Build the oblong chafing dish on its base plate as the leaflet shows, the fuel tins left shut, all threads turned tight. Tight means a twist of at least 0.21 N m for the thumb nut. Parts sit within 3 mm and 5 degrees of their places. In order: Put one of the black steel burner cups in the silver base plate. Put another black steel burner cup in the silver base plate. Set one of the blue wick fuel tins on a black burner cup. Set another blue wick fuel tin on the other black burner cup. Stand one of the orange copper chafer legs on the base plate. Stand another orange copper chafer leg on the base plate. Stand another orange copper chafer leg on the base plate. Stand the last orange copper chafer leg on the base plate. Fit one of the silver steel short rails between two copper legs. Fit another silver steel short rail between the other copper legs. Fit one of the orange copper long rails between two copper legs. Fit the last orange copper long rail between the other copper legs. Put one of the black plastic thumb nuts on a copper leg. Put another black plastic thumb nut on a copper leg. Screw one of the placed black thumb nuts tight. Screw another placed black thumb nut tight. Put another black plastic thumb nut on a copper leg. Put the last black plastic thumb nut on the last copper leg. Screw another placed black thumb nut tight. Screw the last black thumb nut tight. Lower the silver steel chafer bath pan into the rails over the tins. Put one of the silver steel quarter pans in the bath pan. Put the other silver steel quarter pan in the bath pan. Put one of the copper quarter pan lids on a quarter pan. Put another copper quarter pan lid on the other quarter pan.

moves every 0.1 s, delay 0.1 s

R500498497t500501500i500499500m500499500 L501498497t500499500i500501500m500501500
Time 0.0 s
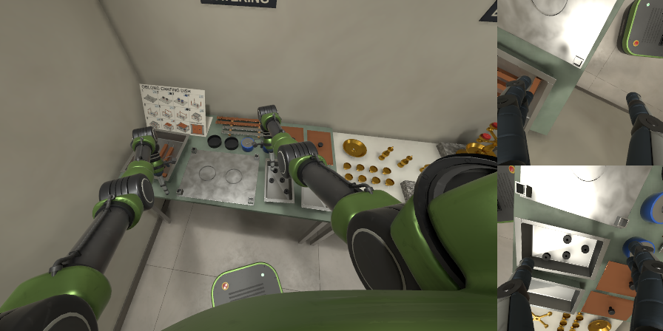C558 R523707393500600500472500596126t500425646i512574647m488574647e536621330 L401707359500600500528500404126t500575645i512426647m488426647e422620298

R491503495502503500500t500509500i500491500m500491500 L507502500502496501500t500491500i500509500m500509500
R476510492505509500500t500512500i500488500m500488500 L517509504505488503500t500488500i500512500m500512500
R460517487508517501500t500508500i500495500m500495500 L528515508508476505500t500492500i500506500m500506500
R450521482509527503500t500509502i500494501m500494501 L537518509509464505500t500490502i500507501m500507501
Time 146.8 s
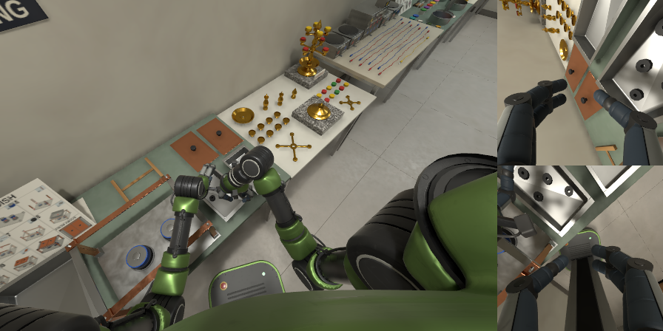C558 R490666319503600502599497516031t500475645i512524647m488524646e549656263 L458688356508557582497582443037t500528645i512474647m488474647e447656235

L505520503474454475500
L505520502474453477500
L506520502473453478500
L506520502472454478500
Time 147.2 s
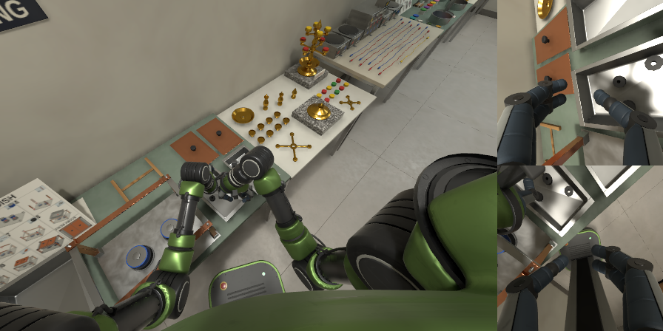C558 R490666319503600502599497516031t500475645i512524647m488524646e549656263 L459695357489578561550558436037t500528645i512474647m488474647e448654249

L507519502471456479500
L507519502470460480500
L507520501469463481500
L508522501470468483500
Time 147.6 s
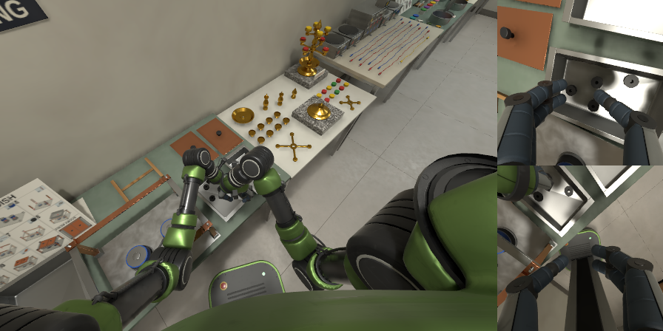C558 R490666319503600502599497516031t500475645i512524647m488524646e549656263 L461703357490597522589518459037t500528645i512474647m488474647e448650264

L508522501473474485500
L506515500481483490500
L504508499490491494500
hold
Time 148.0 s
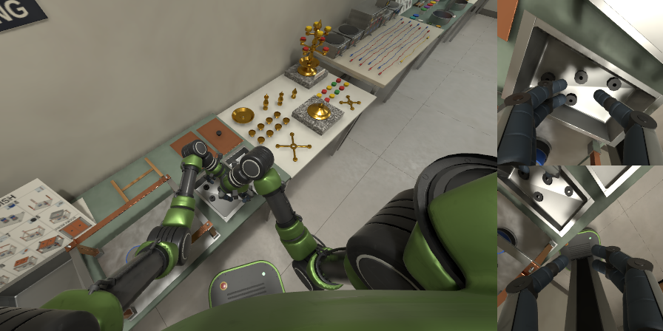C558 R490666319503600501599497516031t500475645i512524647m488524646e549656263 L464708357499600500597501475037t500528645i512474647m488474647e447645274

hold
hold
hold
hold
hold
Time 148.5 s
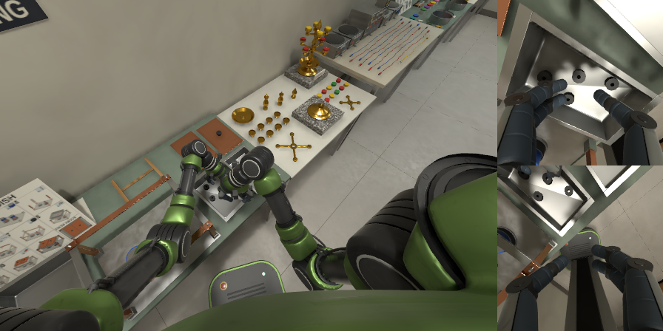C558 R490666319503600501599497516031t500475645i512524647m488524646e549656263 L464709357500600500597500475037t500528645i512474647m488474647e446645275

L499500500
hold
hold
hold
L499516499
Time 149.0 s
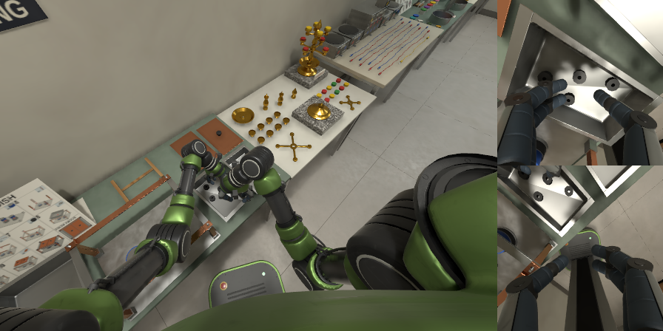C558 R490666319503600501599497516031t500475645i512524647m488524646e549656263 L464709357500600500597500475037t500528645i512474647m488474647e446644275

L499532499
L499543499
L500543499
L500534499
